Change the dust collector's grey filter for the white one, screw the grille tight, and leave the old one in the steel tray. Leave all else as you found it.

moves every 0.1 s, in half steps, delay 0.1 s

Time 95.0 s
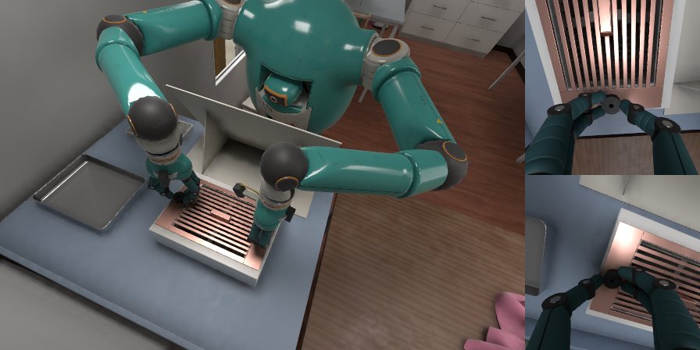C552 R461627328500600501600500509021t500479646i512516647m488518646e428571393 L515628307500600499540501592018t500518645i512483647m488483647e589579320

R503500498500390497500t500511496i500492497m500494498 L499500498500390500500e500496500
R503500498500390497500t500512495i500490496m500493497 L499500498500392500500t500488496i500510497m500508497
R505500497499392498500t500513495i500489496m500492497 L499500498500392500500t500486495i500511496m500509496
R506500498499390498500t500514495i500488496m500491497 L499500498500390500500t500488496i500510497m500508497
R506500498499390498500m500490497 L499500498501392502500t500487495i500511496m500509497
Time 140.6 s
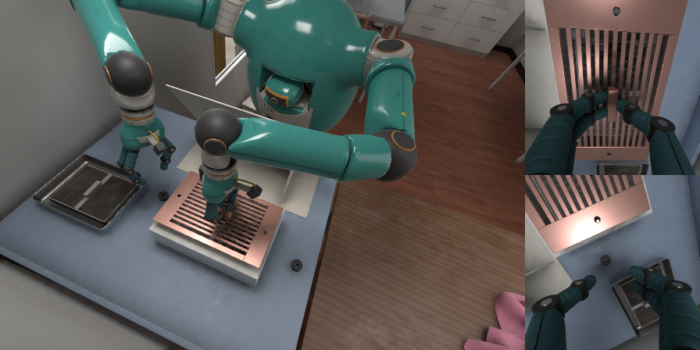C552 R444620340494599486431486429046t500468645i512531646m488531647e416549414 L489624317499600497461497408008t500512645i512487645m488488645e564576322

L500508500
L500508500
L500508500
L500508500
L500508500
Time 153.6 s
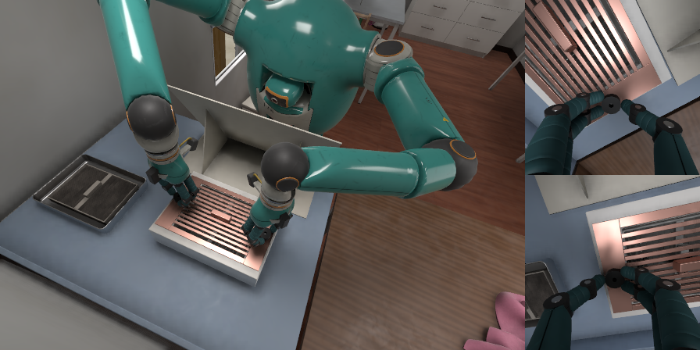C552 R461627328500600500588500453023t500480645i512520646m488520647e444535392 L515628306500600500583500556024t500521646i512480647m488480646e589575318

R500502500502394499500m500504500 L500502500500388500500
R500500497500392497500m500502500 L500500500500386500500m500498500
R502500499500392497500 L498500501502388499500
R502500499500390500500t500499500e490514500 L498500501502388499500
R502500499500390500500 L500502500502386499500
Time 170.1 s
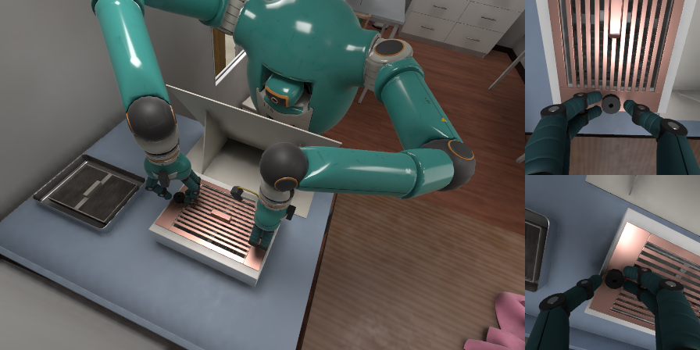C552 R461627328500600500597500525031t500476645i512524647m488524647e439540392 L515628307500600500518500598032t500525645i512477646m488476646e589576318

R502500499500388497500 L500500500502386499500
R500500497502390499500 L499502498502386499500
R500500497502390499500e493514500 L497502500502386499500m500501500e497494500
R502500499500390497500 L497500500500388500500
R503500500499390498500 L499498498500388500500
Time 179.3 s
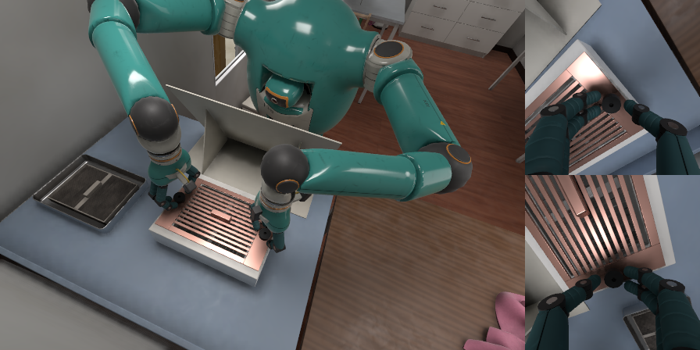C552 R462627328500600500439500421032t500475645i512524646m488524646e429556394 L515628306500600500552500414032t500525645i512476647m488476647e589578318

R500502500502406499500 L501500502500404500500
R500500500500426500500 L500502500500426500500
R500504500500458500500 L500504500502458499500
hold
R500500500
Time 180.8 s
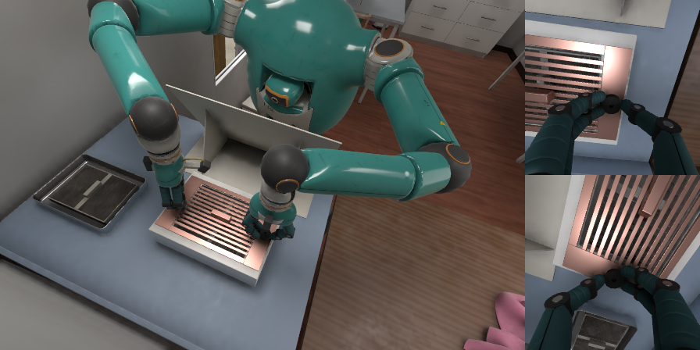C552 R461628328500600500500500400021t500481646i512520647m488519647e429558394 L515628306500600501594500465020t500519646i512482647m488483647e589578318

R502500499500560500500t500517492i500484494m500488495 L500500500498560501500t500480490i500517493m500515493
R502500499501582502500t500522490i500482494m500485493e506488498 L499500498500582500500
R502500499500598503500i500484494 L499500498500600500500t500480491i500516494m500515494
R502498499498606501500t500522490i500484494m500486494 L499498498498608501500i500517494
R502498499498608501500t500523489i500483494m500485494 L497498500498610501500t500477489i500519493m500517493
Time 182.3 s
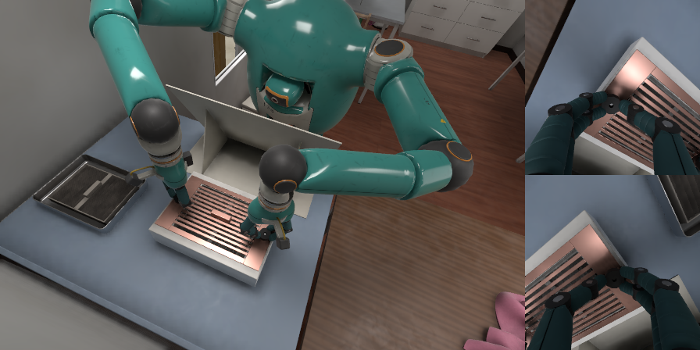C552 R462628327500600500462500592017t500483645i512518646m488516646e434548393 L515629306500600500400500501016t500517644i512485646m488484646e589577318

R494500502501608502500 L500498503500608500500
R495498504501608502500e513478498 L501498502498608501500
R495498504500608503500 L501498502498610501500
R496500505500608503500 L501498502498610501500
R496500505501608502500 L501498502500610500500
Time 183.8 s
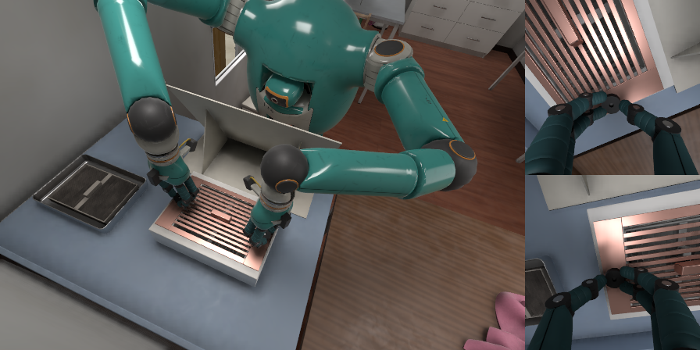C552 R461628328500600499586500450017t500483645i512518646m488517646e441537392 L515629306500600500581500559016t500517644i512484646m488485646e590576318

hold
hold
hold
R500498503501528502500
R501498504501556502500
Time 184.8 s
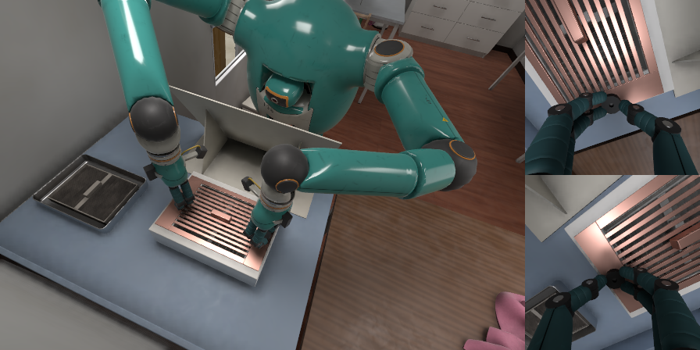C552 R461628328500600500560500420017t500484645i512517646m488518646e444534391 L515629306500600500575500566016t500517644i512484646m488485646e590576318

Rt500524488i500481492m500478491
Rt500518492i500486494m500483493
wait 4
R497498500500496500500t500510496i500492497m500491497
R497496500500490500500t500501500i500499500m500499500
R499496498502474499500t500499500i500501500m500501500
R499498498502454499500t500497500i500502500m500502500
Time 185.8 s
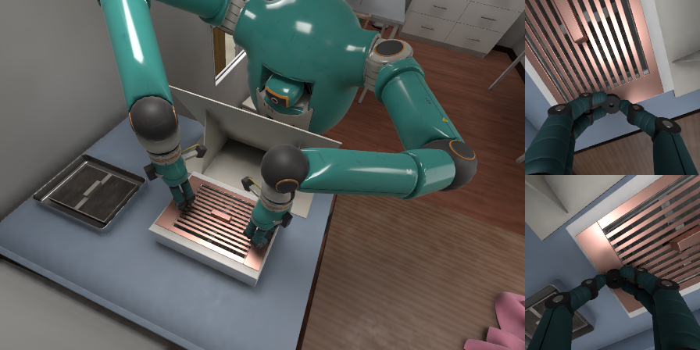C552 R461628328500600500564500423020t500482645i512519647m488520646e444534392 L515629306500600500575500566016t500517644i512484646m488485646e590576318

R499498498500430500500t500497499i500503499m500504499
R500500500500412500500t500497499i500503499m500504500
R500500500502404499500m500502500
R500502500502404499500t500497500i500502500
R500500497500402497500t500497501
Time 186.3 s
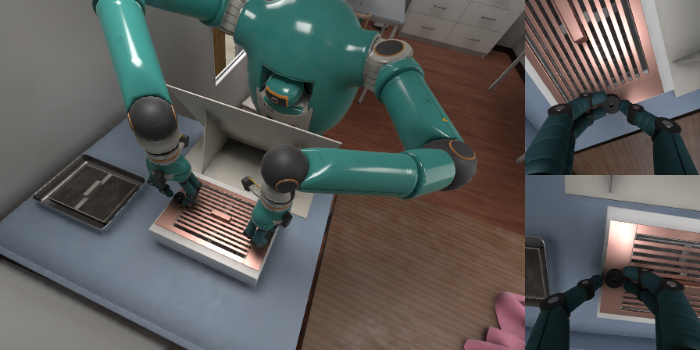C552 R461628328499600500600501496028t500478645i512523646m488523646e439540392 L515629306500600500575500566016t500517644i512484646m488485646e590576318

R500500497500402497500
R500500500502402499500i500501501m500501501
R500500500500402500500e492514499
R502500499499402498500
R502500499502404499500
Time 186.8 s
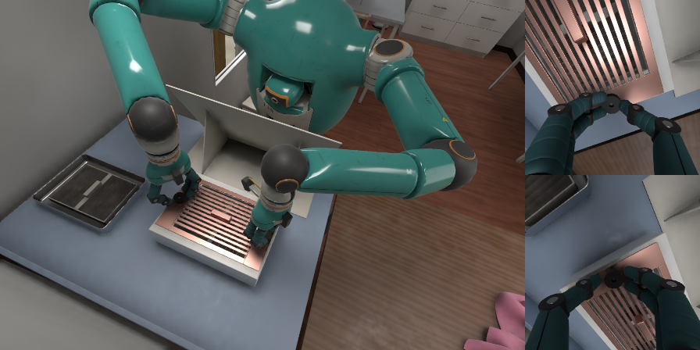C552 R461627327500600499563501578032t500475645i512524647m488524647e436544393 L515629306500600500575500566016t500517644i512484646m488485646e590576318

R502502499502414499500
R502502499500430500500
R500502500500460500500
hold
hold
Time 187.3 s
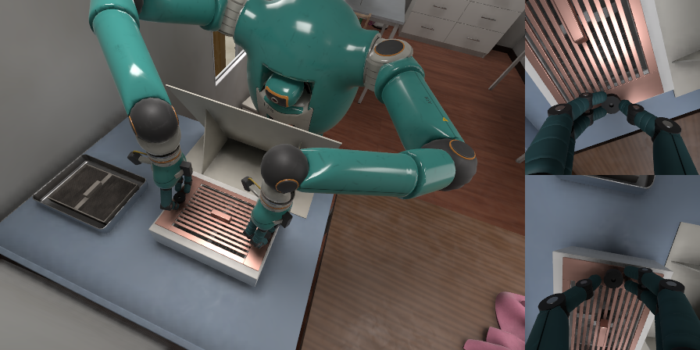C552 R461628327499600500517500599032t500475645i512524647m488524647e434547392 L515629306500600500575500566016t500517644i512484646m488485646e590576318

Rt500504500i500495500m500495500
Rt500505500i500494500m500494500
Rt500505500m500494500
Rt500505500i500494500m500494500
Rt500502500i500494500m500494500
Rt500500499i500494500m500499499
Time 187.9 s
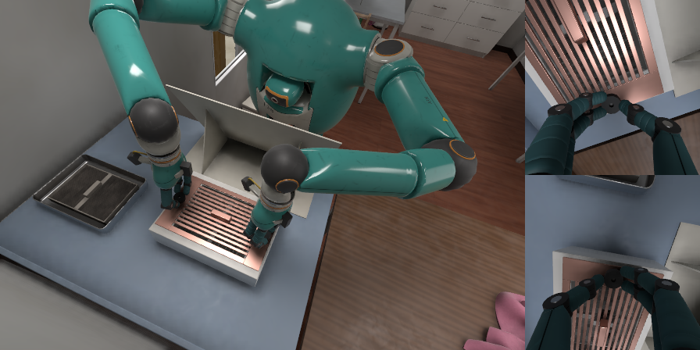C552 R461628327499600500517500599022t500480646i512518647m488519647e434547392 L515629306500600500575500566016t500517644i512484646m488485646e590576318

Rt500507497i500495498m500494497
Rt500519492i500488494m500486494
Rt500523490i500485493m500482493
Rt500521491
Rt500522490i500484493m500482493
Rt500524489i500482492m500479492
Rt500527487i500480491m500477491
Rt500528486i500479491m500476490
R501498502500504500500
R501498502500506500500t500527486e504492499
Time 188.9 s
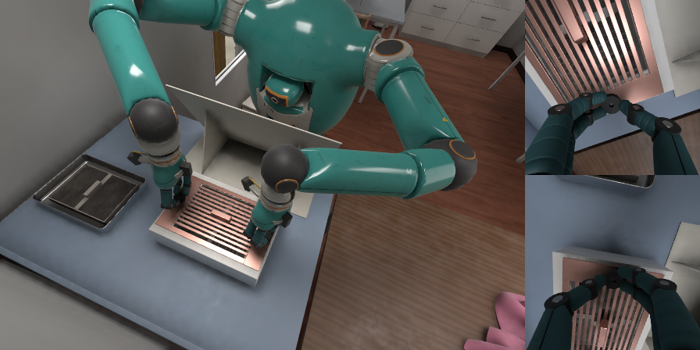C552 R461628327499600500519500598017t500483645i512515646m488517647e434547392 L515629306500600500575500566016t500517644i512484646m488485646e590576318

R500498500500508500500
R500498500500512500500
R500498500500520500500
R500498500498540501500
R500498500498560501500
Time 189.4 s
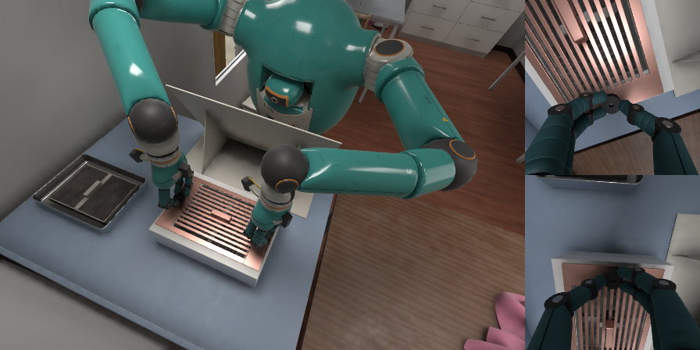C552 R461628327499600500537500593016t500483645i512514646m488517647e435546392 L515629306500600500575500566016t500517644i512484646m488485646e590576318

R501498502500580500500
R501498502500592500500
R501498502498576501500
R500500500500492500500 L500500500
hold
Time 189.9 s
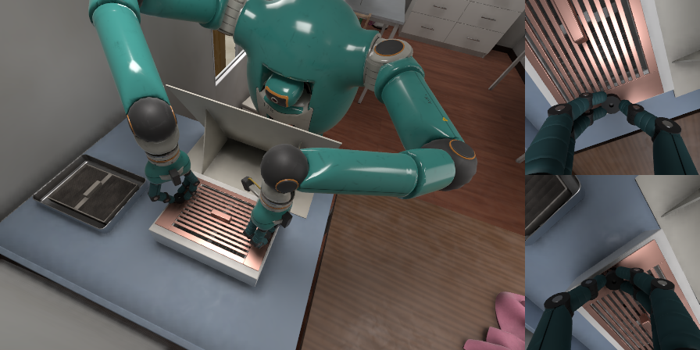C552 R461628328500600500576500565015t500483645i512512646m488518647e436544393 L515629306500600500575500566016t500517644i512484646m488485646e590576318

Ri500483492m500475489
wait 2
R502498499t500523489i500485493m500478491 L500498500t500476488i500518492m500516493
Rt500510496i500494497m500491497 Lt500490496i500508498m500507498
Rt500499500i500501500m500501500 Lt500501500i500499500m500499500
Rt500498500i500502500m500502500 Lt500502500i500498500m500498500
R500498500t500497500i500502500m500503500 Lt500503500i500497500m500497500
R500496500t500497500i500503500m500503500 L500496500t500503500i500497500m500497500
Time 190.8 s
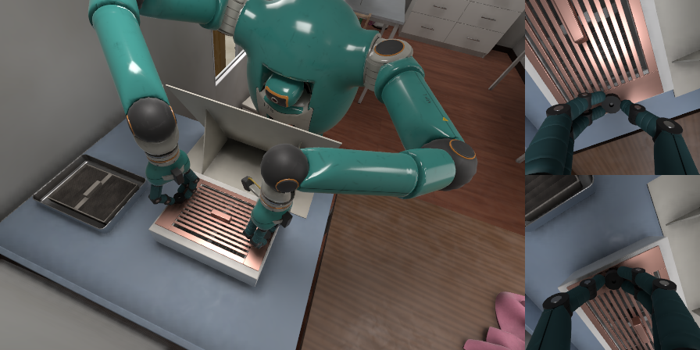C552 R461628328500600500572500569021t500480645i512516646m488520647e435545393 L515629306500600500575500566021t500520645i512482647m488482646e590576318

R500484500t500489500i500513500m500510499 L500484500t500511500i500488500m500488500
R500472500498500501500t500482500i500524499m500517499 L500470500498498501500t500518501i500480500m500478500
R498464501490502503500i500521500 L501462502490488507500i500483500m500482500
R498462504478502504500t500490500i500512500m500510500 L504460502483476514500i500490500m500489500
R499458506472502505500 L502458503480470520500m500497500
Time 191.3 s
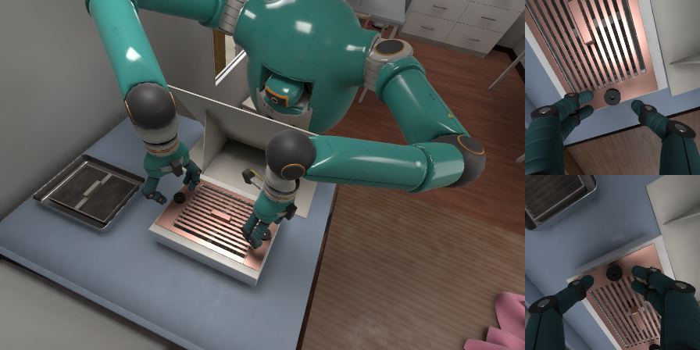C552 R461620328498600492573507568058t500463645i512538646m488537646e433539397 L515621306494600493568509572058t500538646i512463647m488463646e593572318

R501456504469504505500 L502456503479470522500
R500456503469504505500e487456547 L502458503480470524500
R498458504469502505500 L502458503482470526500
R501456504466502505500 L502458503483470527500
R499456506468504503500 L502458503484470529500
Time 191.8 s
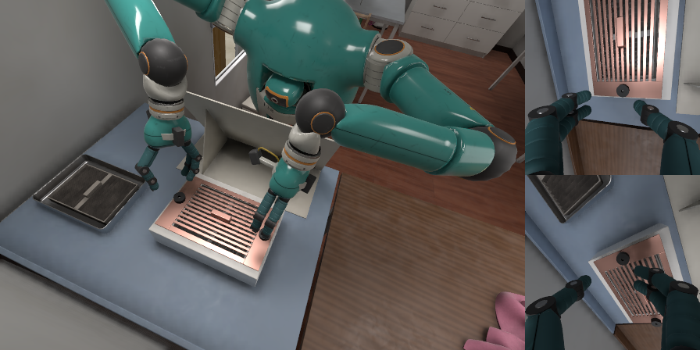C552 R461608328493592463573530561060t500461645i512538646m488538647e429529410 L516609307476593470540537584059t500539646i512463647m488462646e603568320

R501460504471504504500 L502462503485474528500
R501466504474502504500 L501466502487476527500
R500476503482500503500 L502476499491484519500
R501486502490500500500 L500486500495492511500
L500492500
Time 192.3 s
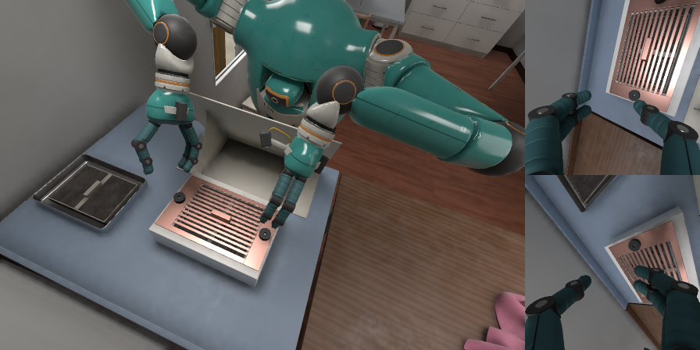C552 R461600329490583446573543552060t500461645i512538646m488538647e427525417 L516601307466583457516551585059t500539646i512463647m488462646e608567321

R500498500 L500498500500498503500
L500500500
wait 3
L500502500
hold
L500502500
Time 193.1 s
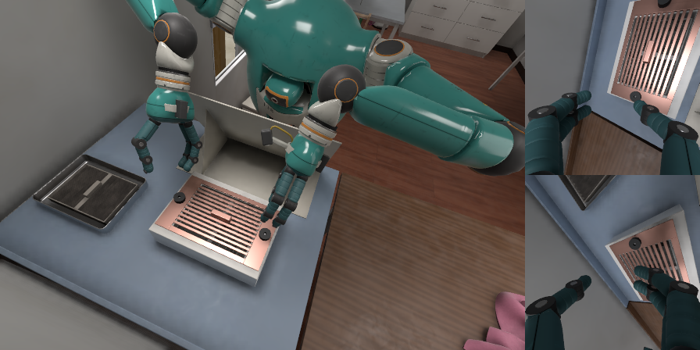C552 R461599329490583445574544552060t500461645i512538646m488538647e427525418 L516600307465582456514551585059t500539646i512463647m488462646e609567321

hold
hold
hold
hold
hold
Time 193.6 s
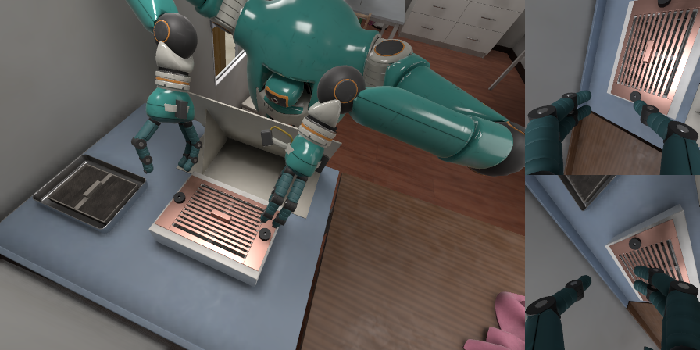C552 R461599329490583445574544552060t500461645i512538646m488538647e427525418 L516601307465582456514551585059t500539646i512463647m488462646e609567321

hold
hold
hold
hold
hold
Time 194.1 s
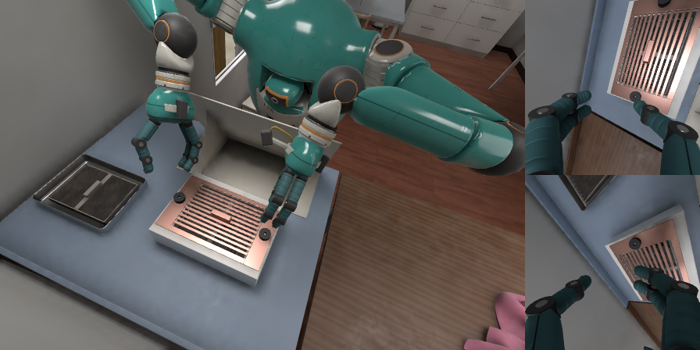C552 R461599329490583445574544552060t500461645i512538646m488538647e427525418 L516601307465582456514551585059t500539646i512463647m488462646e609567321

done
